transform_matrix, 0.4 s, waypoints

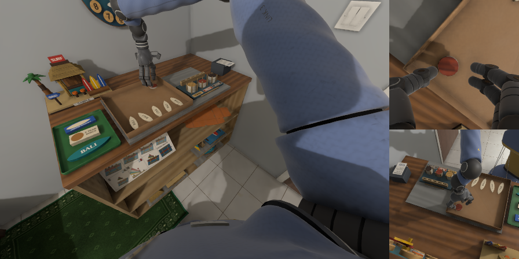R 920 65 66, -2 1 -100, -95 32 2, 62, tips 0 -44 172, 15 40 171, -15 40 171. Base. Camera 134 -20 456, 65 -15 -74, -23 -97 0
matrix: -0.323 -0.946 -0.016 0.920 -0.946 0.323 0.011 0.065 -0.006 0.018 -1.000 0.066; gripper: 0.062; thumb: 0.000 -0.044 0.172; index: 0.015 0.040 0.171; middle: -0.015 0.040 0.171
base: 0.000 0.000 0.000

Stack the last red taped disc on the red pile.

matrix: -0.452 -0.892 0.008 0.931 -0.892 0.452 0.003 0.068 -0.007 -0.006 -1.000 0.062; gripper: 0.052; thumb: 0.000 -0.040 0.165; index: 0.015 0.035 0.160; middle: -0.015 0.034 0.161
base: 0.000 0.000 -0.001
